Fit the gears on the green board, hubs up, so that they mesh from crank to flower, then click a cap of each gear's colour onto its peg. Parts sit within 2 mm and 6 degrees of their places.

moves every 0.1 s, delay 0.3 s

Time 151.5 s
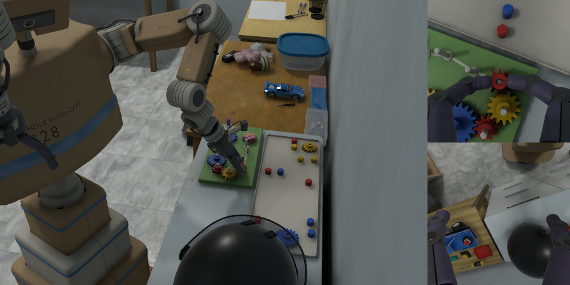C537 R417628388500600500556500583126t500426646i500574647e366569409 L519709495552585511521500402015t500517630i500485631e496613522

L499501501
hold
L499499501
hold
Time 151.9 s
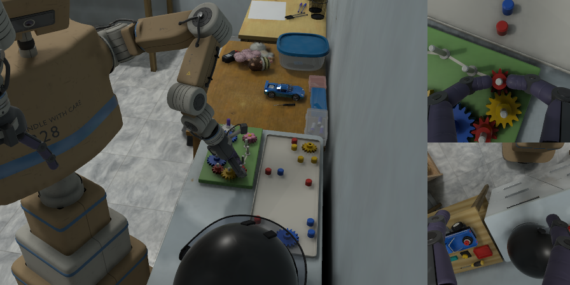C537 R418628388500600500556500583126t500426646i500574647e366569409 L519711495552585511521500402015t500517630i500485631e496614521

Lt500494497i500511494
Lt500497499i500505498
L499498501t500501500i500499500
L499497501t500503500i500497500
Lt500505500i500495500
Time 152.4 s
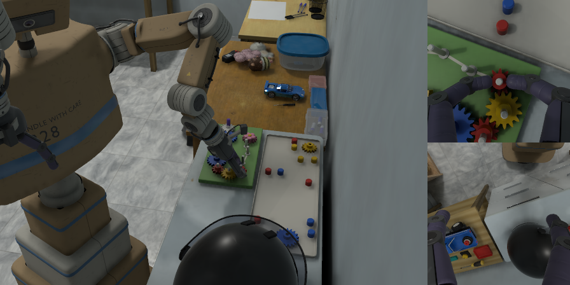C537 R418628388500600500556500583126t500426646i500574647e366569409 L519711495552585511521500402015t500517630i500485631e496614521

L499497500t500507500i500491500
L499496500t500504500i500493500
L500490499
L501484497500502500500i500499499
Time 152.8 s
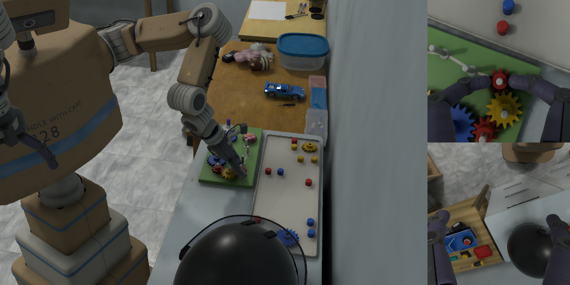C537 R418628388500600500556500583126t500426646i500574647e366569409 L519711495552585511521500402025t500522630i500480631e496614521

L505481487500507500500
L510480475500513500500
L516486460500520500500
L520493449500525500500
